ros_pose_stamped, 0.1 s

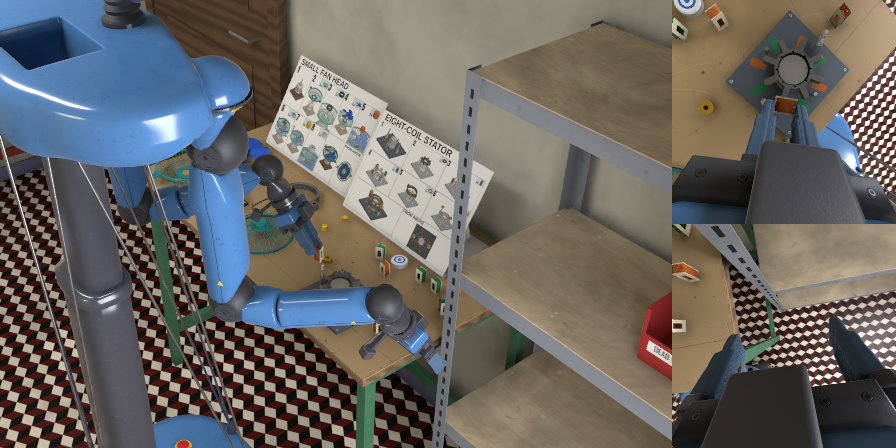R 387 -467 115, 50 0 -87, 0 -100 0, 94. L 408 -53 145, 26 -42 -87, -85 -53 0, 21. Base. Camera -591 -1430 1403, 50 65 -57, 79 -61 0
right_pose: {position: {x: 0.3871, y: -0.4667, z: 0.1146}, orientation: {x: -0.966, y: 0.000, z: -0.259, w: 0.002}}
right_gripper: {position: 0.0940}
left_pose: {position: {x: 0.4076, y: -0.0530, z: 0.1451}, orientation: {x: 0.846, y: -0.466, z: 0.226, w: 0.127}}
left_gripper: {position: 0.0212}
base: {forward: 0.0000, left: 0.0000, turn_left: 0.000}

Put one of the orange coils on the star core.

right_pose: {position: {x: 0.3872, y: -0.4668, z: 0.1145}, orientation: {x: -0.966, y: 0.000, z: -0.259, w: 0.002}}
left_pose: {position: {x: 0.4053, y: -0.0454, z: 0.1128}, orientation: {x: 0.816, y: -0.518, z: 0.218, w: 0.136}}
left_gripper: {position: 0.0000}
base: {forward: 0.0000, left: 0.0001, turn_left: 0.000}
